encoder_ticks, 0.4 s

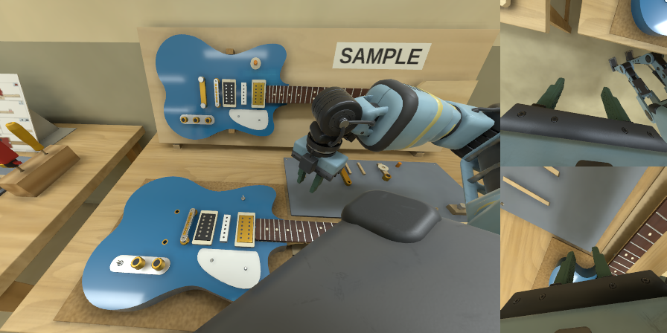R joints 110 78 -75 136 -86 96 -39, 350 -330 949, 0 0 -100, -99 -12 0, 32. L joints 127 85 -78 126 104 -107 8, 354 400 1031, 0 0 -100, -59 -81 0, 70. Torso joints 398. Base. Head -32 45. Camera 186 -43 1304, 60 -37 -71, -53 -85 0
3296,2939,1190,3594,1071,3139,1599,32,3488,3011,1165,3486,3229,832,2134,70,398,0,0,2048,1685,2560

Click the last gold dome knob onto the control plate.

3248,3166,1205,3529,1069,3102,1273,32,3488,3010,1165,3486,3229,831,2134,69,398,0,0,2048,1686,2560
